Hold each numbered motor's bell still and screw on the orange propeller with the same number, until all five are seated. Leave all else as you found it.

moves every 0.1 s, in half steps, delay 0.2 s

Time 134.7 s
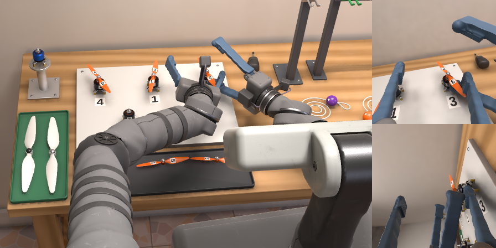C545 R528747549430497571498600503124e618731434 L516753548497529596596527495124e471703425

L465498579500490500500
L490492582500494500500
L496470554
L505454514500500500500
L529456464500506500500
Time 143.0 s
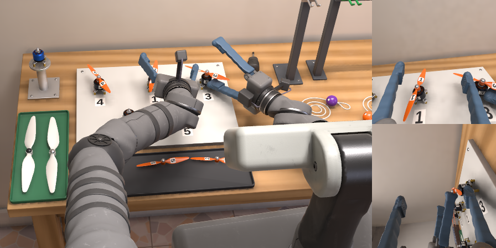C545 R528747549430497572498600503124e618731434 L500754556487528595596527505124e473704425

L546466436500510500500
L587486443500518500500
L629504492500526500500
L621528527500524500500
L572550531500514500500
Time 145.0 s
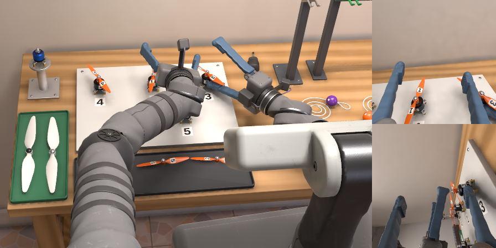C545 R529747550430497571498600503124e618731434 L502748557487528595596527505124e473701426

L597540534
L537550515
L488538473500500500500e473514493
L465518436
L419502437500488500500
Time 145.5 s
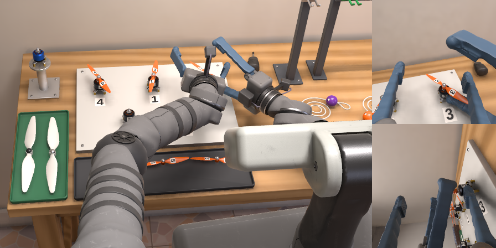C545 R529747550430497572498600503124e618731434 L521753555499528596596527493124e480704426

L370500462500476500500
L377500508500476500500
L422502549500482500500
L468502576
L492496581
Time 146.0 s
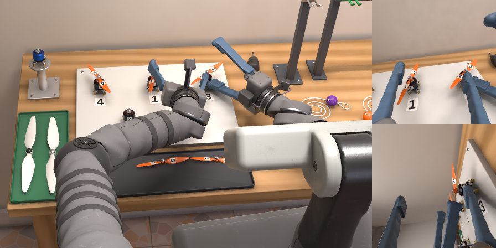C545 R528747549430497572498600503124e618731434 L504754547490528595596527502124e464705423

L495472555
L504454518
L524456468500506500500
L552470430500512500500e408480492
L595490452500520500500e467490498
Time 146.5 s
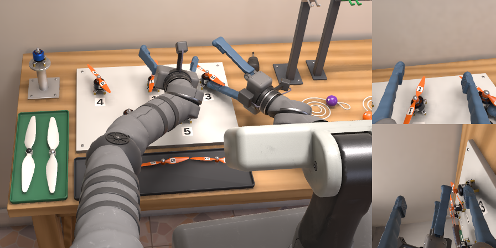C545 R529747550430497572498600503124e618731434 L501750559486528595596527506124e474702426

L634508500500526500500e564500508
L616532530e607516510
L562550526
L503544489500502500500
L474524450500498500500
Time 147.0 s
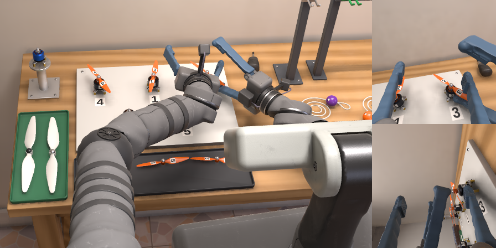C545 R529747550430497571498600503124e618731434 L519749554498528596596527494124e477701426

L440506433500492500500
R491496503 L386500449500480500500
L369500488500476500500
L401502533500480500500
L451502564
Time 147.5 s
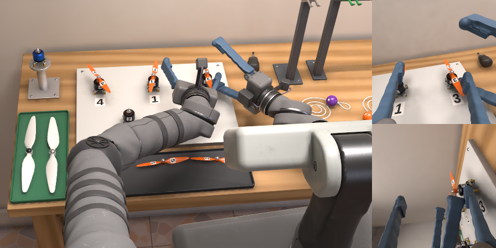C545 R528747549430497571498600503124e618731434 L513754547495528596596527497124e468705424

L486502580500494500500
L495484566500496500500
R493496504 L498462538
L514452492500502500500e467468507
L539462445500508500500
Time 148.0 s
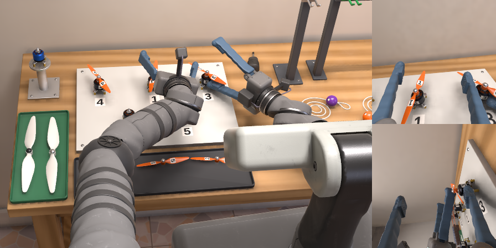C545 R528747549430497572498600503124e618731434 L501753559486528595596527506124e478704426

L573482434500516500500
L618500475500524500500
L634512517500526500500
L603512528
L552506516500510500500
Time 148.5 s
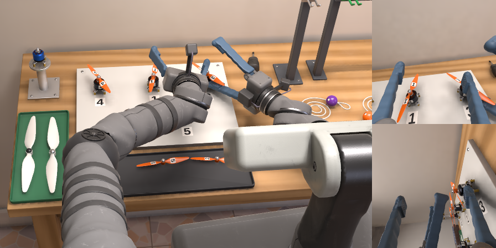C545 R528747549430497572498600503124e618731434 L510747552493528596596527499124e469701425

hold
hold
L501502501
hold
hold
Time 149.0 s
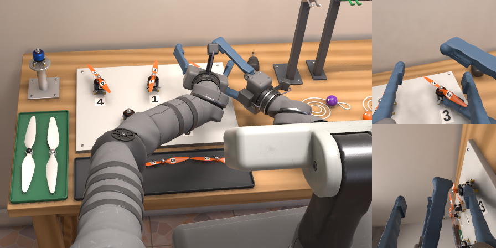C545 R528747550430497572498600503124e618731434 L523749555501528596596527491124e480702426

R489494506 L490524504500498500500
R484492507 L482542504500496500500
R479488510 L477538494
R474486511 L478518480500496500500
R473482512 L478504471
R472482514 L481500469
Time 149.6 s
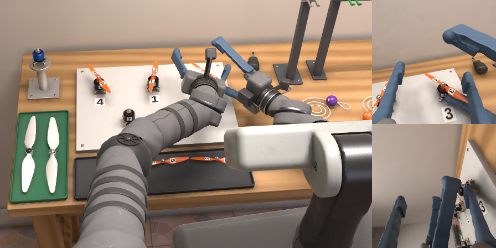C545 R528747550430498572499600502124e618730435 L521754555499528596596527493124e481705426

R476480515 L475500469499496499500
R480480517 L469500468
R486480520 L469500474500496500500
R490480521 L473502481500496500500
R491480523 L482504490
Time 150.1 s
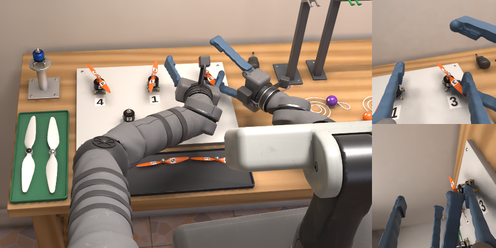C545 R528747550431502572501600499124e619729436 L517753549497529596596527495124e471705424

R491480523
R491480523
hold
hold
hold
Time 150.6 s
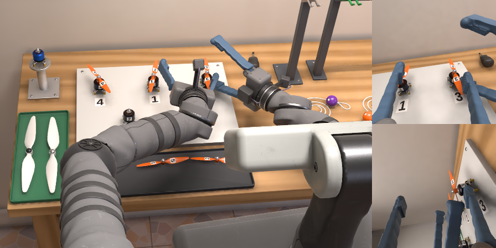C545 R528747550430502571500600497124e619728436 L514753546495528596596526497124e467706423

hold
R490480524 L487504498
R491478525 L480504497499498501500e486492500
L479504495
R493478527 L484502498
hold
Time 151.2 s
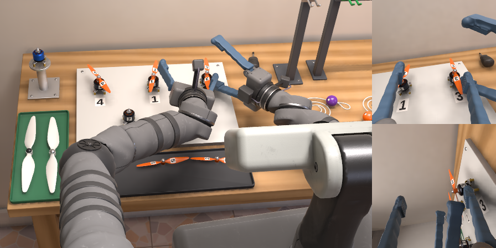C545 R528747550429502571499600497124e619728437 L513753546495528596597526497124e466705423

hold
hold
R493486510 L504482496
R497494494 L513464487
R517496475 L510452473
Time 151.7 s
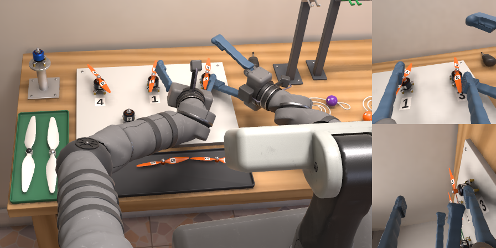C545 R528747551429502571499600496124e619727437 L512753545494529596596526498124e465705423

R535494455 L505456459
R543484455 L499472465
R536474465
R519474482 L499494493
hold
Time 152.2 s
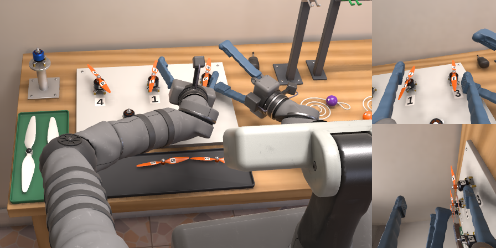C545 R533745545430496572497600503124e624733431 L513746539494529596596527498124e459702422

L500498500
R501498499
R501500499
hold
R499502496503500494460 L503504492490496490460
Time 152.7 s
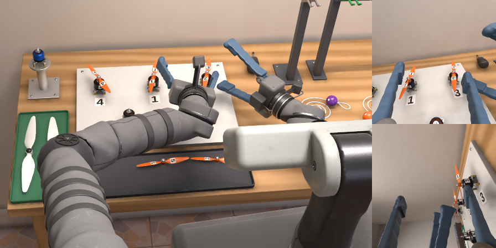C545 R535743543430494571496600504124e628734429 L513745539494529596596527498124e458702422

R494504491510500482460 L509512475471490470460
R493508484520498469460 L513518456453482448460
R490510479527498459500 L519522439439476434460
R489512477530496454460 L524524430429470427460e486470503
R486512474533494448460 L529524424425462423460e496470507
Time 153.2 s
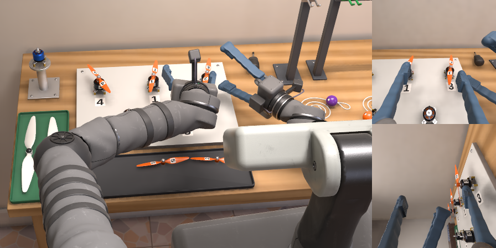C545 R534744541430497571507599511108e629734429 L514747535495545589600508501088e457700422

R486512474536492445460 L532524421423456424460
R488514473539492443500 L535526418420448427472
R486514472540490441500 L536528417422444431500
R486514472542488440500 L536528420422440437500
R489514472542484440500 L536528420427438445500
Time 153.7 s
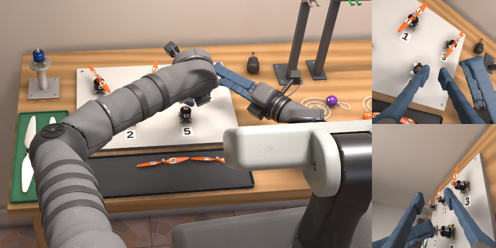C545 R531746535427508568545581538044e634730430 L520753518510586551583464543019e456696423

R489514472543484441500 L536526423430436454500
R489514472542482443500 L535526424435436462500
R488514473539482445500 L535526427441436468500
R488512473539480448500 L532526430448440475500
R489514474536480451500 L531526434454444481500
